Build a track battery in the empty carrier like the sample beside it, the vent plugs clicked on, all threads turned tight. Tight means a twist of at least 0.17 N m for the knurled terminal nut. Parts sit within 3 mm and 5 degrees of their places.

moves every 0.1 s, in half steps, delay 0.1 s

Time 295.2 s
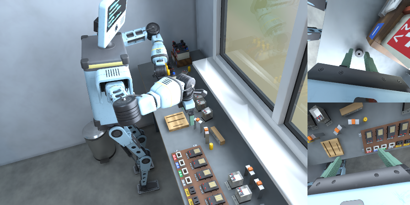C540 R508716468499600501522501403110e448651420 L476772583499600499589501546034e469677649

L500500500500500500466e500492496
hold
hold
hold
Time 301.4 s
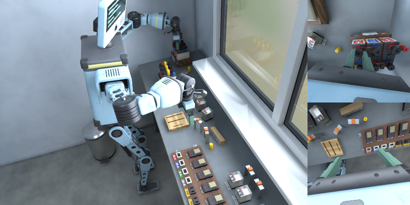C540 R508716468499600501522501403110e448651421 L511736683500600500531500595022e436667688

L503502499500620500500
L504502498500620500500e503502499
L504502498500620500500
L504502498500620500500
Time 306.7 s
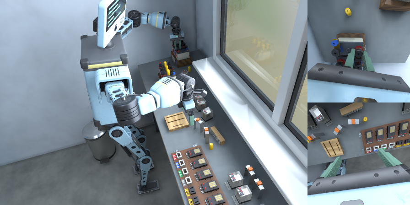C540 R508716468499600501522501403110e448650421 L511736682500600500402500521024e436664687

L503500502500614500500
L503500502501614498500
L504500500501614498500
L504500500501612498500
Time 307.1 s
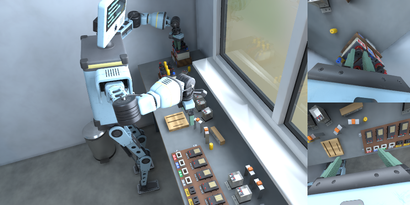C540 R508716468499600501522501403110e448650421 L511736683500600500452500587024e436666687

L504500500500612500500e500500500
L504500500500614500500
L505500499499614497500
L505500499499614497500
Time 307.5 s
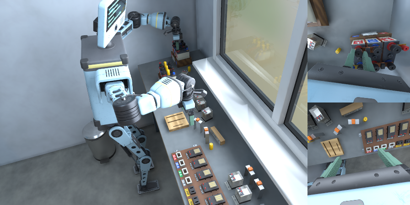C540 R508716468499600501522501403110e448651421 L511736683499600500532500595024e436667688

L504500498498614499500
L504500498498614499500e500502500
L505500496498614499500
L505500496500614500500
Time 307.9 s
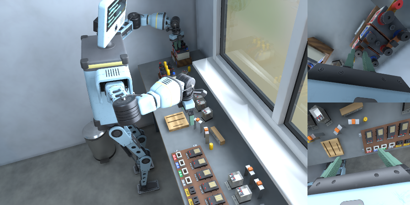C540 R508716468499600501522501403110e448651421 L511736683500600500593500538024e435668688

L502500497498614499500
L502500497497614501500
L502500497499614502500e504500498
L502500497500614500500
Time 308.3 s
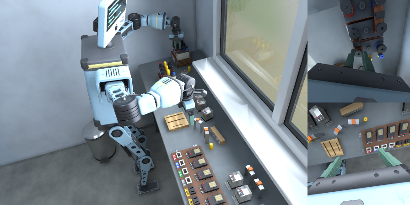C540 R509716468499600501522501403110e448651421 L512736683500600500594500466024e435670688

L500500496500612500500
L500500496500614500500
L499500497500606500510
L499500497500568500507
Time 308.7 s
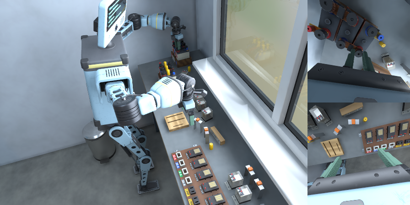C540 R509716468499600501522501403110e448651421 L512736683500600500527500404026e435671688

L500500500500516500500
L500502500500456500500e504492498
L500502500500410500500
L500500500500392500500
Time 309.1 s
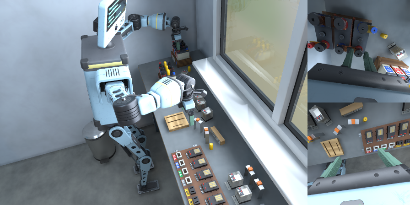C540 R508716468499600501522501403110e448651420 L512736683500600500522500403031e435670688

L500500500500388500500
L500500500500386500500
L500498500500386500500e501490498
L500500500500386500500
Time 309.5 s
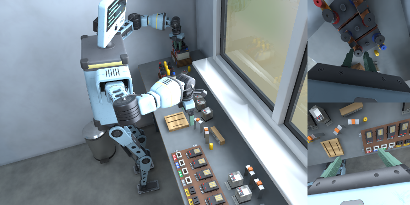C540 R509716468499600501522501403110e448650421 L512736682500600500591500460031e436669688

L502498501500386500500
L500502500500386500500
L500500500501386498500
L500500500501388498500e500490500
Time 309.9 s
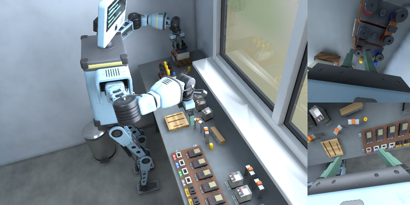C540 R509716468499600501522501403110e448650421 L512736682500600500591500542031e436669688

L500500500500388500500
L500500500500386500500
L500500500500386500500
L500500500500388500500e499490497
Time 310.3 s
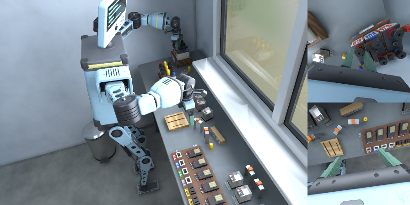C540 R509716468499600501522501403110e448651421 L512736683500600500529500596031e436667688

L500500500500388500500
L500498500500388500500
L500500500500386500500
L500500500500386500500
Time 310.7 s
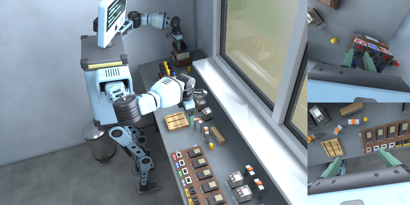C540 R508716468499600501522501403110e448651421 L512736683500600500447500585031e436666687

L500500500500388500500e502488497
L500500500500388500500
L501498498500388500500
L500502500502386501500
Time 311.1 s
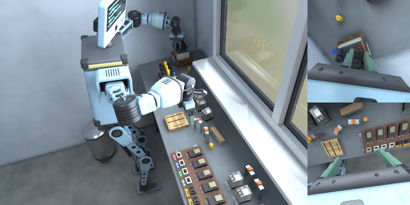C540 R508716468499600501522501403110e448651421 L512736683500600500401500517031e437664687

L499500502502386501500
L500500500500388500500e502488497
L500500500500396500469
L500500500500432500500
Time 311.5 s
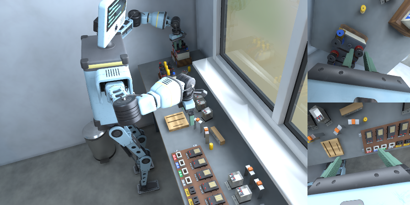C540 R508716468499600501522501403110e448651420 L512736683499600500421500438031e437662686

hold
hold
hold
hold
L500498500500546500500
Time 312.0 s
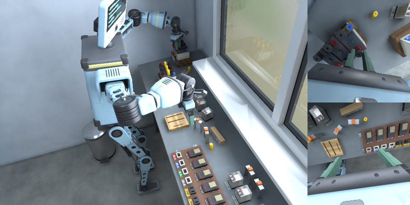C540 R508716468499600501522501403110e448651420 L512736683499600500435499424023e437662686

L500498500500594500500
L500498500500612500500
L502498501500612500500e497504501
L502498501500614500500
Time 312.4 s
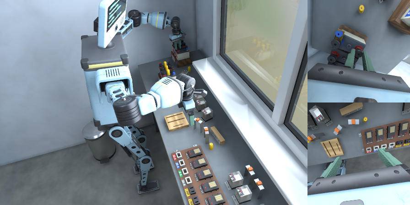C540 R508716468499600501522501403110e448651420 L512736683499600500402500479023e437664686

L502498501500614500500
L502498501500614500500
L502498501500612500500
L503498499500614500500e500502500
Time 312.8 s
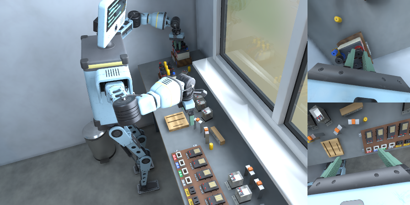C540 R508716468499600501522501403110e448651421 L511737683500600500420500560023e436666687

L503498499500612500500
L503498499500612500500
L503498499498614499500
L503498499498614499500
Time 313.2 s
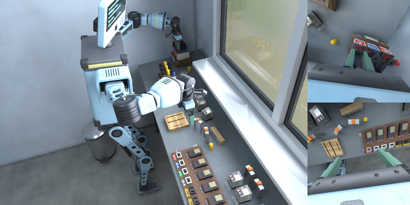C540 R508716468499600501522501403110e448650421 L511737683500600500481500598023e436667687

L504498498498614499500e500500500
L504498498498614499500
L504498498498612499500
L504498498498612499500
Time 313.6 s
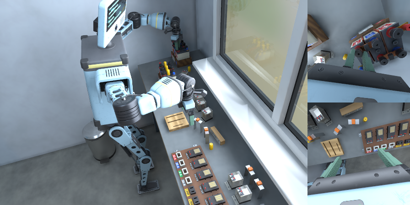C540 R508716468499600501522501403110e448651421 L511737683500600500569500573023e436668688

L504498498498614499500
L502498497498614499500e500500500
L502498497500614500500
L502498497500614500500
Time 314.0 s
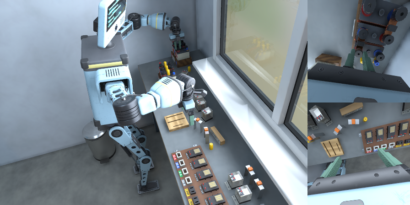C540 R508716468499600501522501403110e448651421 L512737683500600500600500497023e436669688

L502498497498614499500
L501498498498612499500
L503498499500612500500
L503498499500614500500e503498499
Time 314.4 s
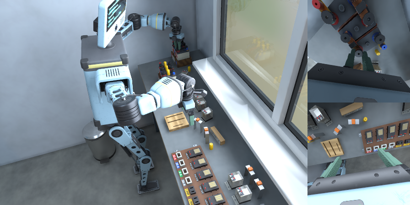C540 R508716468499600501522501403110e448651421 L512737683500600499564500423022e435671688

L503498499500606500510
L501498498500568500509
hold
hold
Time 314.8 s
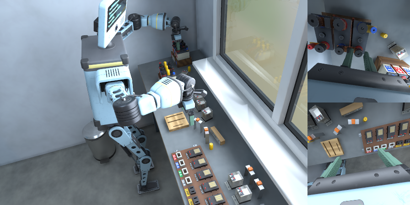C540 R508716468499600501522501403110e448651420 L512736682500600500509500400031e436670688

L500502500500492500500
L500500500500452500500
L500500500500410500500
L500500500500390500500e501492498
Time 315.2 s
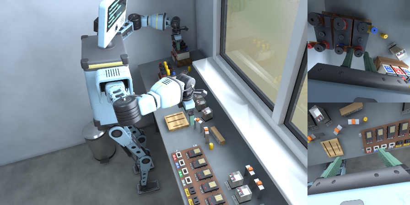C540 R508716468499600501522501403110e448651420 L512736682500600499531500405031e436671688

L500500500500386500500
L500498500500384500500
L500502500500384500500
L500502500500386500500
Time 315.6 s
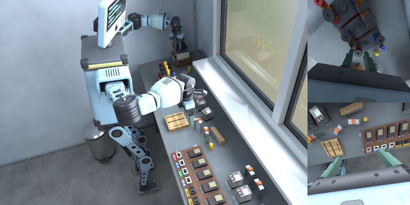C540 R508716468499600501522501403110e448651421 L512736682500600499587500451031e436669688

L500500500500386500500e501492498
L500500500500384500500
L502498501500386500500
L500500500500386500500
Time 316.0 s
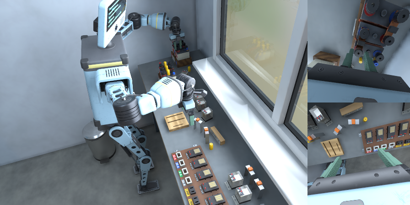C540 R508716468499600501522501403110e448650421 L512736682500600499590500544031e436668688

L500500500500384500500e498490499
L500500500500384500500
L500498500500384500500
L500498500502384501500
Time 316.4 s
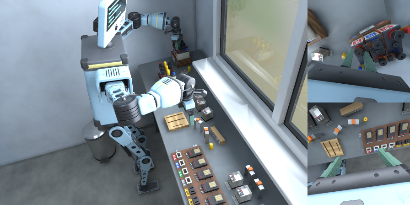C540 R508716468499600501522501403110e448651421 L512737683500600499525501597031e436667687

L500500500502386501500
L500500500500386500500e502490497
L500500500501386498500
L500498500501386498500
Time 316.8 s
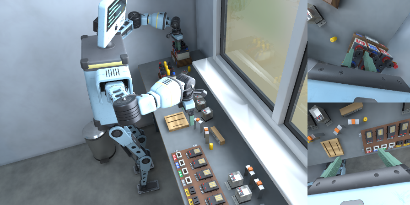C540 R509716468499600501522501403110e448650421 L512736683500600500444500583031e436665687

L500502500500384500500
L500500500500386500500e505490496
L500500500500392500469
L500500500500434500500
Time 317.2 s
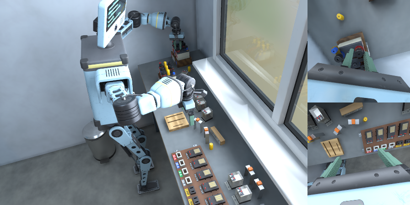C540 R509716468499600501522501403110e448650421 L512737683500600500401500512031e437664686

L500500500500476500500
hold
hold
hold
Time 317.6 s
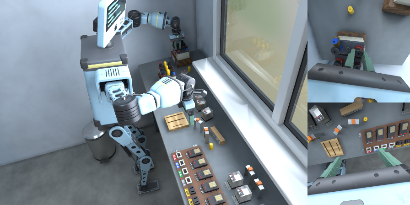C540 R508716468499600501522501403110e448650421 L512736683500600500400500492023e437664686

L503500499500546500500
L503500499500592500500
L503500499500608500500
L503500499500612500500
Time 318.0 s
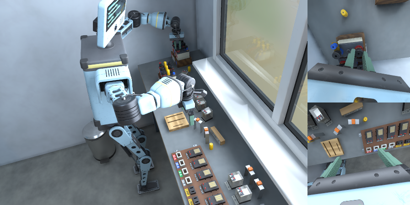C540 R508716468499600501522501403110e448650421 L512736683500600500403500524023e436665687

L503500499500612500500e499502502
L503500499500612500500
L503500499500614500500
L503500499500612500500
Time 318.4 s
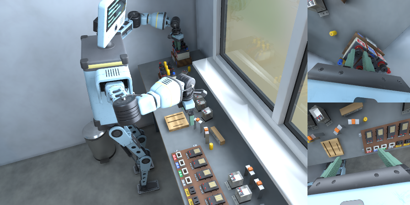C540 R508716468499600501522501403110e448651421 L512737683500600500460500592023e436666687

L503500499500612500500
L503500499500612500500e500502500
L503500499498612499500
L503500499498612499500
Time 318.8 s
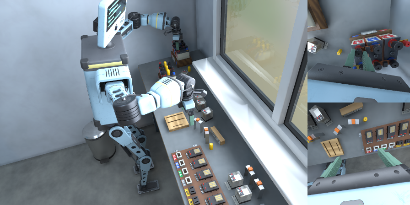C540 R508716468499600501522501403110e448651421 L512737683500600500541500591023e436668688

L503500499498612499500
L501500498500612500500
L501500498500612500500e503500499
L501500498500610500500
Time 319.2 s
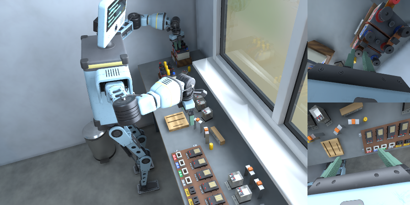C540 R508716468499600501522501403110e448651421 L512737683500600500591500541023e435669688

L501500498500610500500
L501500498499612502500
L501500498499610502500
L501500498498604499500
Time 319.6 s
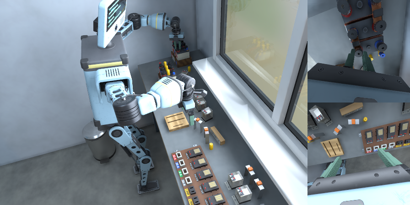C540 R508716468499600501522501403110e448651421 L512737683500600500588500453023e436670688

L503500499498568499500e500498500
L503500499500526500500
hold
hold
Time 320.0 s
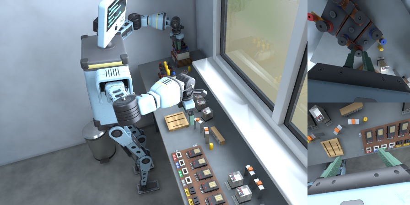C540 R508716468499600501522501403110e448651420 L512737683500600499563500422024e436670688

L501500498500532500500
L501500498500560500500
L501500498500546500500
hold
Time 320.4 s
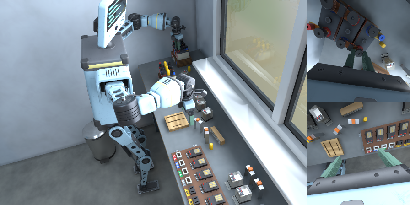C540 R508716468499600501522501403110e448651420 L512737683499600500541500409023e436670688

hold
hold
L501500498498504499510
L501500498498504499509
